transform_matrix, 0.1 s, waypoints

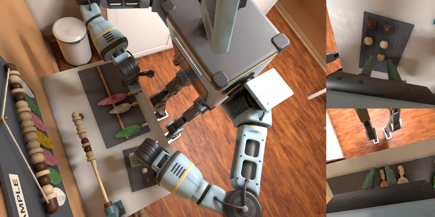R 299 -89 44, -18 4 -98, 11 99 2, 26. L 426 215 52, -1 1 -100, 97 -26 -1, 36. Base. Camera 549 265 919, -34 -22 -92, -84 51 19
right matrix: -0.977 0.111 -0.180 0.299 0.106 0.994 0.035 -0.089 0.183 0.015 -0.983 0.044; gripper: 0.026
left matrix: 0.258 0.966 -0.011 0.426 0.966 -0.258 0.008 0.215 0.004 -0.013 -1.000 0.052; gripper: 0.036
base: 0.000 0.000 0.000

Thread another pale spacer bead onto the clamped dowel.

right matrix: -0.979 0.099 -0.178 0.301 0.094 0.995 0.035 -0.089 0.181 0.018 -0.983 0.023
left matrix: 0.258 0.966 -0.011 0.426 0.966 -0.258 0.007 0.215 0.004 -0.013 -1.000 0.052
base: 0.000 0.000 -0.001
